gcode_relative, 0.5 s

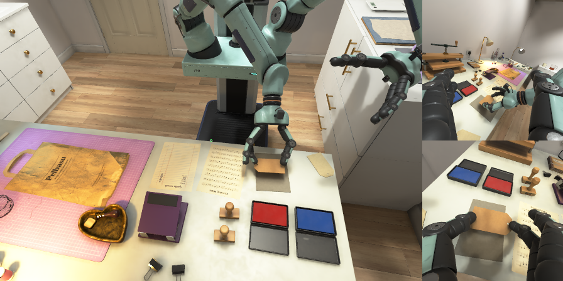R 703 191 62, 75 7 -66, 19 -98 11, 90, tips 0 -46 177, 15 85 178, -15 47 178. L 632 382 315, 57 -82 -8, -76 -56 34, 152, tips 0 92 177, 15 -91 178, -15 -91 178. Camera 1194 114 700, -64 -16 -75, -18 98 -5

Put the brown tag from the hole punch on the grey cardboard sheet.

T1 G91 G1 X0.1 Y9.1 Z-31.0 A-0.1 B0.1 C-0.1 S74.9
